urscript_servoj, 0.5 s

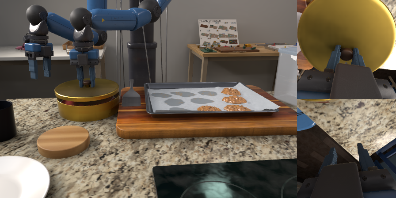R joints 37 -2 117 0 -109 -97, 358 -429 111, 8 -7 -99, 86 -50 11, 52. L joints -50 41 52 0 -93 49, 457 -234 102, 0 0 -100, -2 -100 0, 30. Torso joints 845. Base. Camera 1324 -80 369, -93 8 -36, 8 100 0
servoj([0.6539, -0.0379, 2.0507, -0.0005, -1.9051, -1.6978]) # right
rq_move(113) # right
servoj([-0.8729, 0.7201, 0.9000, 0.0002, -1.6198, 0.8502]) # left
rq_move(172) # left
set_torso([0.845])
set_base([0.000, 0.000, 0.0000])

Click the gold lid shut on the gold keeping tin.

servoj([-0.8730, 0.7226, 0.8209, 0.0001, -1.5434, 0.8503]) # left
rq_move(255) # left
set_base([0.000, 0.000, 0.0001])
